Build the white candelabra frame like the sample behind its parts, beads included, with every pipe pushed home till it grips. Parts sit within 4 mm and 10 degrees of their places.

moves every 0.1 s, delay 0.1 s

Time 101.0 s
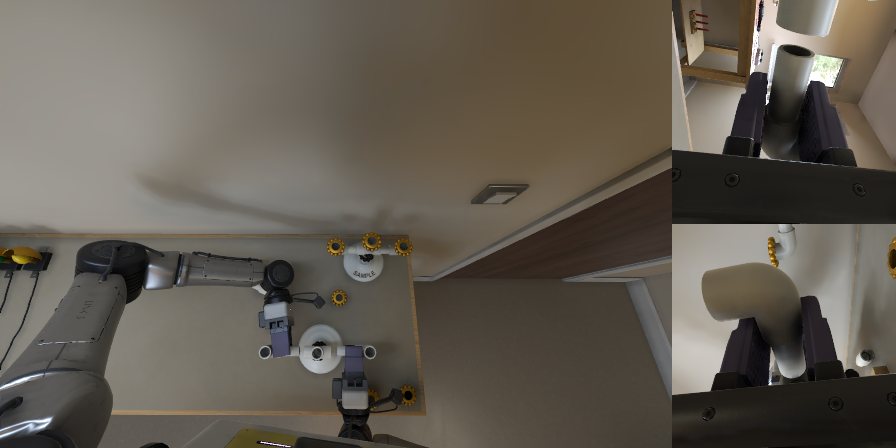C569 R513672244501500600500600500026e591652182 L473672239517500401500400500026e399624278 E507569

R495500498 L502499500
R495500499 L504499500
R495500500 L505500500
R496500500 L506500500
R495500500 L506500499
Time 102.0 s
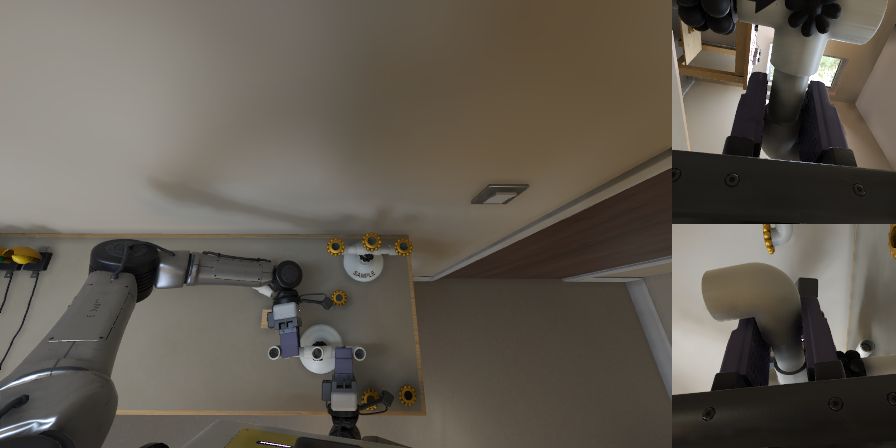C569 R507672243501500600500600500026e585653181 L479672238516499401501400501026e404626279 E507569

R493499499 L507500500
R491499499 L508499500501498500500
R491499499500497500500 L509499500
hold
R492499499
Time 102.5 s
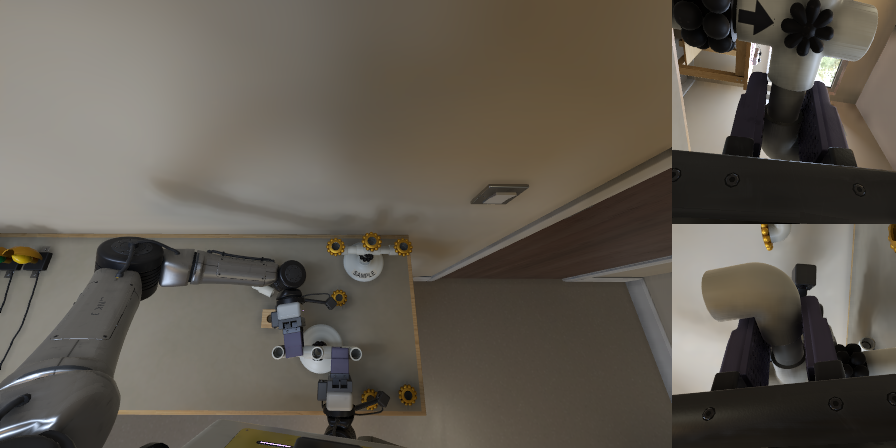C569 R506672243502501600500600499026e583654181 L480672239516500401501400500026e405626280 E507569

hold
hold
R494499499500498500500 L505499500
R497499500500499500500 L503500500500499500500
R499500500 L501500500
R501500500500500500500 L499500500500500500500
R502500500
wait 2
R500500500 L500500500
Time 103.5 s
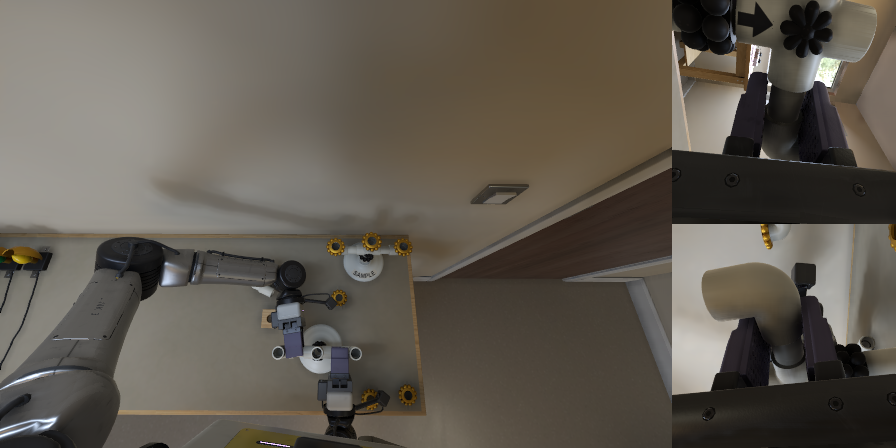C569 R506672244501501600500600499026e583654181 L480672239516500401501400500026e405626280 E507569

hold
hold
hold
R500500500500500500540 L500500500500500500520
hold
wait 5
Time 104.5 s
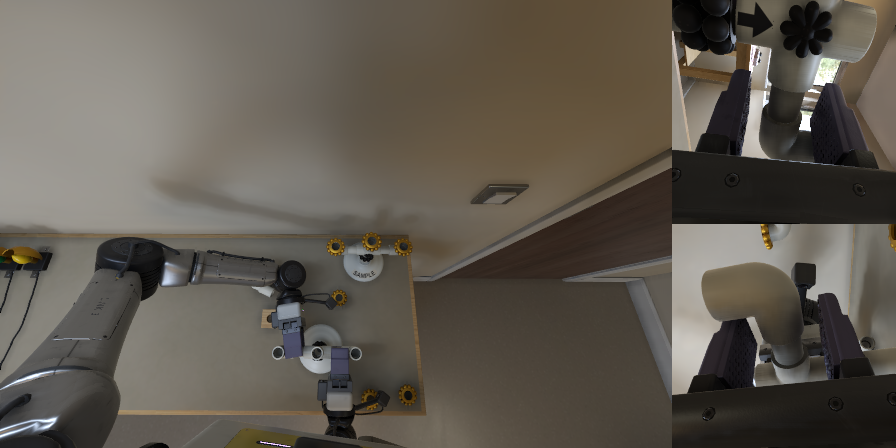C569 R506672243501501600500600499052e583654181 L480672239516500401500400500046e405626280 E507569

hold
hold
hold
R500500497 L499500503
R501500489 L497500511
R502500479499499500500 L495500520501501498500
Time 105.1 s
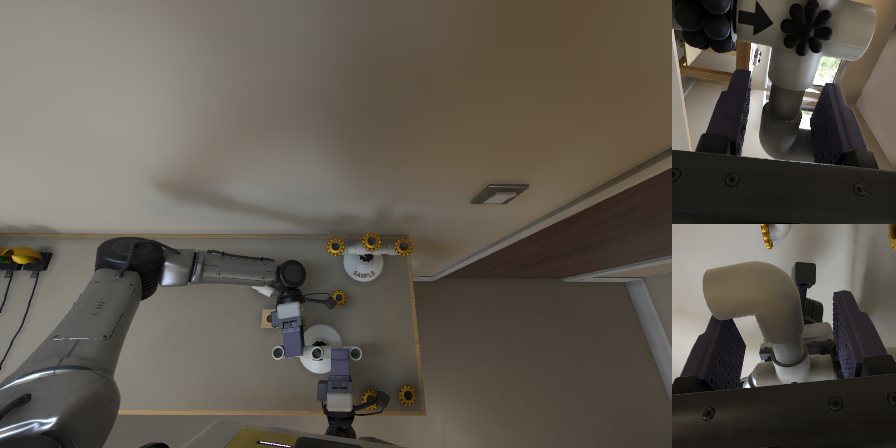C569 R506672243501501600500600499066e583654180 L480672239516500401500400500046e405626280 E507569

R504502467497498498500 L494501529503502494500
R508505460491495495500 L492502533507506487500
R515510459481489489500 L491503528512511478500
R522514463472484484500e544474483 L491505521515515470500
R528516468469482482500e548472491 L491506515516517467500
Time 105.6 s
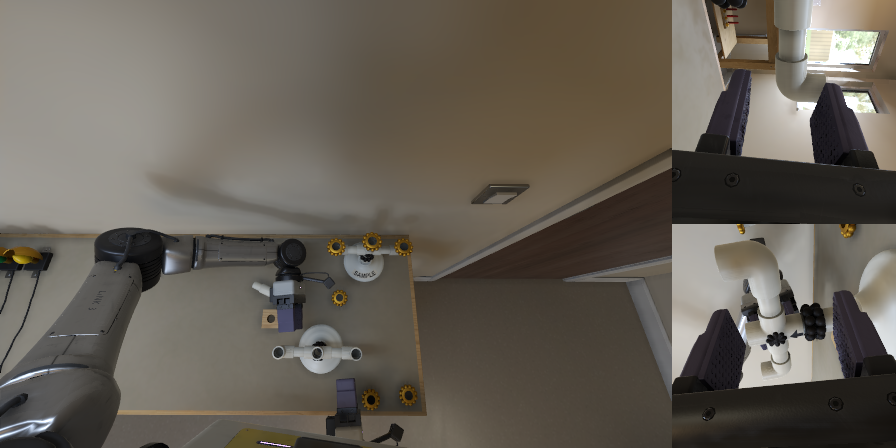C569 R510675225491521597512597480066e591648171 L476673253506510401477403489046e407623284 E507569

R531516474469482483500e547472499 L490506513515519467500
R534516480469482483500e545473507 L489505511514520468500
R537516485469482483500e542476516 L490505511512522469500
R537515491470483483500 L488506511511524470500
R536514496472484484500 L488506511510525470500
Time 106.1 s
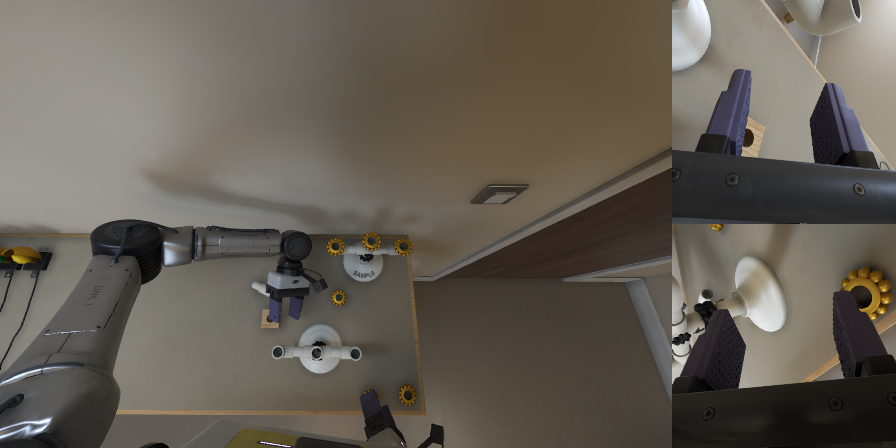C569 R527683214479573565551565444066e615634172 L471676260485537408423437488046e407620287 E507569

R535512500472484485500 L488505510509526471500e497490505
R535512503473484485500 L488505510509528472500e497489506
R535511506473484485500 L488505511508530474500
R532512507474486486500 L487505510507531475500
R529512509479488488500 L488505510506532476500
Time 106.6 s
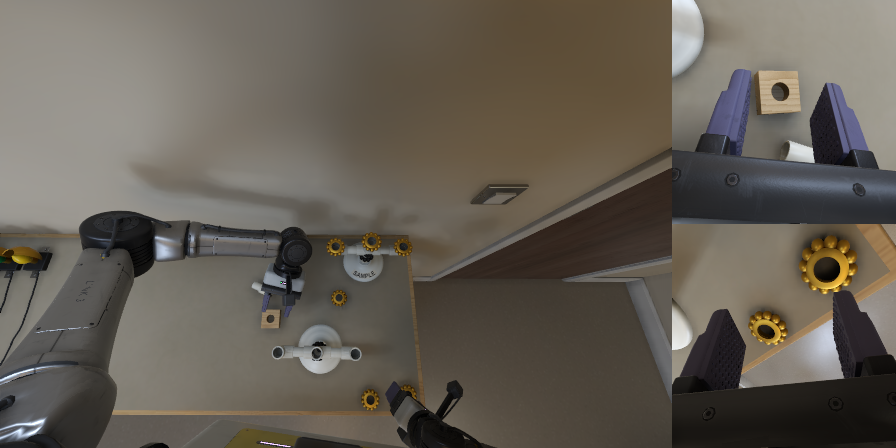C569 R546689215491598519580519442066e628627188 L464679265468562428405481526046e406616289 E507569

R523511510485492491500 L488505510505533478500
R514508506492496495500 L488505511505535481500
R505505503 L488504511505536482500
R501503500 L488504511505536484500e495486506
L488505512505537487500
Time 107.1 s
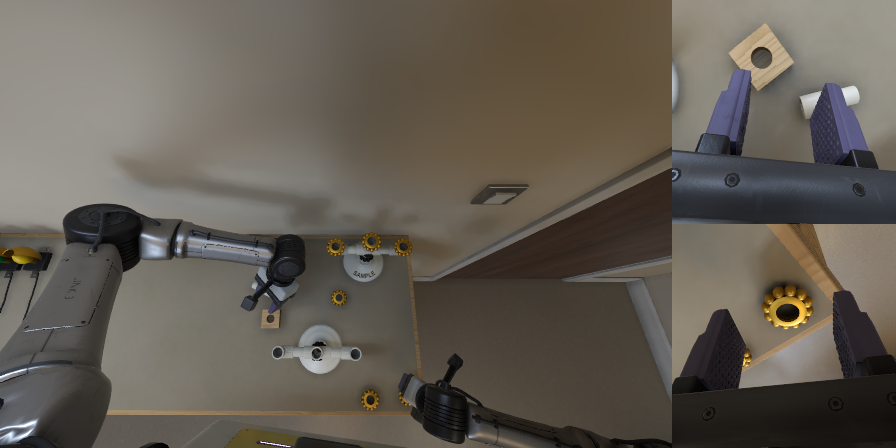C569 R554693218500600500586500449066e630626198 L458681271459581458436507576046e403612290 E507569

L489505513505538489500
L490506511504539491500
L490507512505539493500
L490508513505539496500
L491510512505537498500e504492506
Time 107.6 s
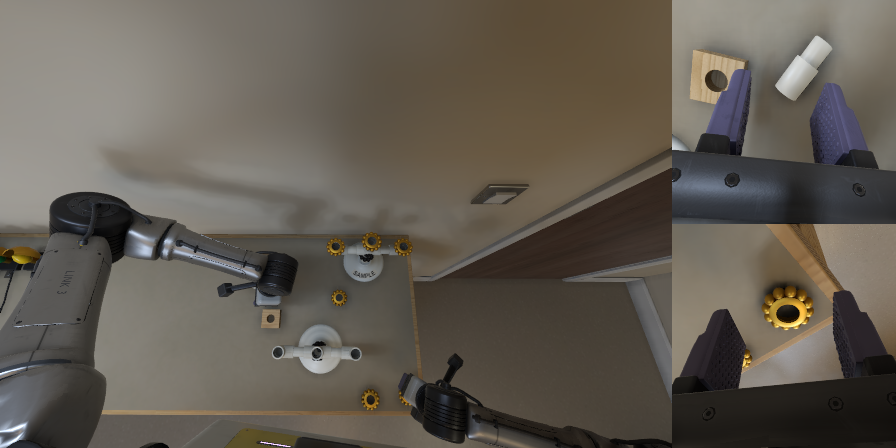C569 R554693218500600501586500449066e630626198 L453684277458590495500505600046e401606293 E507569

L493512509504531500500e505496505
L495512507503520501500e502502500
L496510504502510501500e498506496
L498506502501504500500
hold
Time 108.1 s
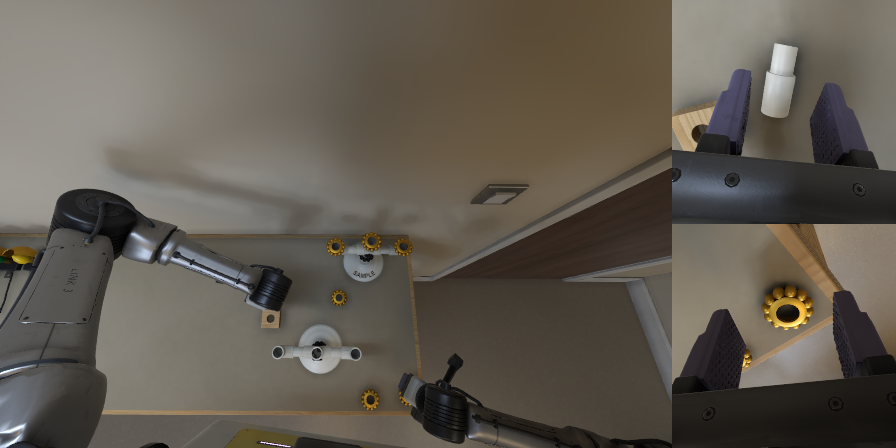C569 R554693218500600500586500449066e630626198 L450690281460590517539500592046e402605294 E507569

L500500500
hold
R499501498 L501502499
R497505495 L504507498
R495509491500501500500 L506512497
R494512490 L506515496
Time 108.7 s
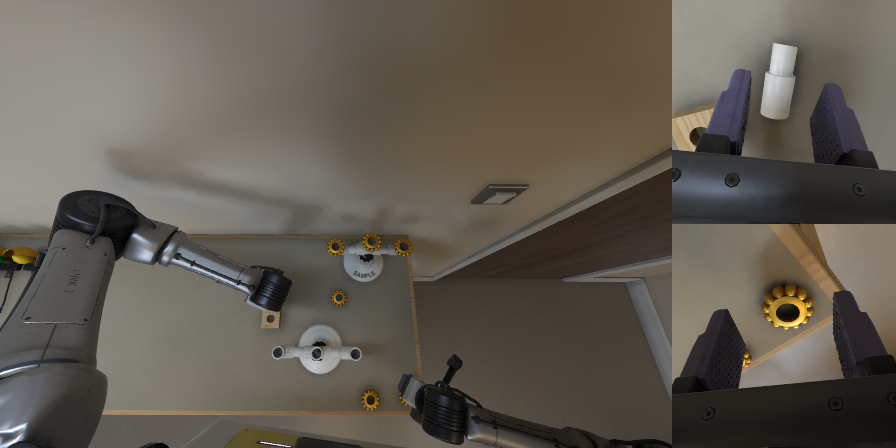C569 R553694217500600501586500449066e630626197 L450691281460590517539500592046e402606293 E507569

R494513491499501500500 L505517497
R495515493 L503517499
R497516495 L500516500
R498514497 L497513501
R499512499 L496510501
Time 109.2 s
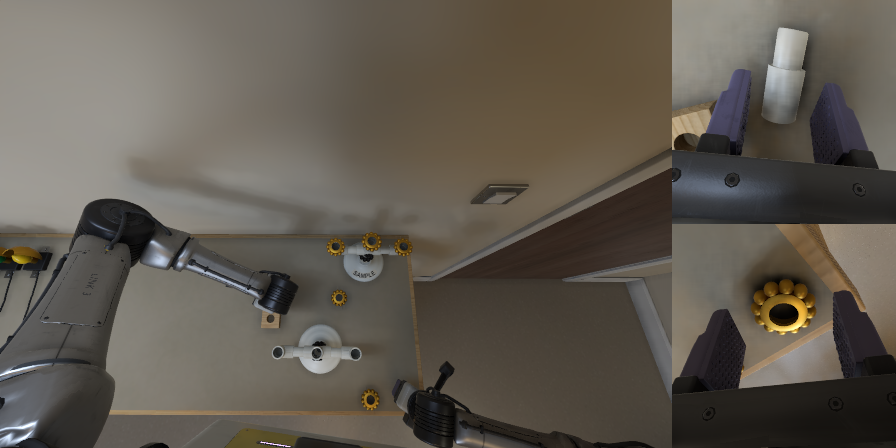C569 R551701213500600500585500448066e626630195 L452699280460590517539500592046e406612292 E507569

R500509500 L496507502
R501506500 L498505501
hold
hold
hold
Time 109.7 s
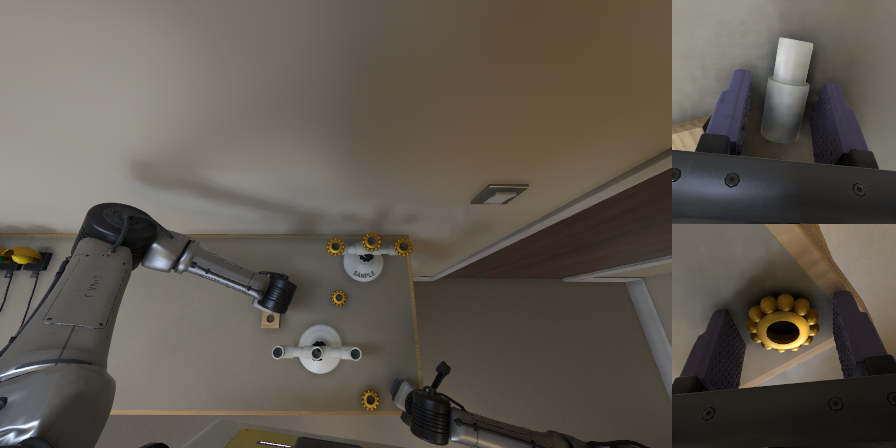C569 R551705213500600500585500448066e625631195 L451703280460590517539500592046e406613291 E507569

R500500500500500500478 L500500500500500500460
L500500500500500500460
L500500500500500500460
hold
hold
L500500500500500500461
